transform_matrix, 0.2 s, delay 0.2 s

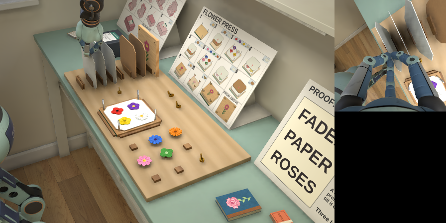R 372 186 964, -6 39 -92, 60 -72 -34, 0, tips 0 -6 147, 8 5 147, -6 4 146. Base. Camera 161 -1090 1632, 31 75 -59, 93 -36 3
matrix: 0.795 0.604 -0.057 0.372 0.575 -0.721 0.386 0.186 0.192 -0.340 -0.921 0.964; gripper: 0.000; thumb: 0.000 -0.006 0.147; index: 0.008 0.005 0.147; middle: -0.006 0.004 0.146
base: 0.000 0.000 0.000

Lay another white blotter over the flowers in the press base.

matrix: 0.795 0.604 -0.058 0.373 0.575 -0.720 0.390 0.179 0.194 -0.343 -0.919 0.993; thumb: 0.000 0.003 0.142; index: -0.004 -0.002 0.140; middle: 0.004 -0.003 0.140
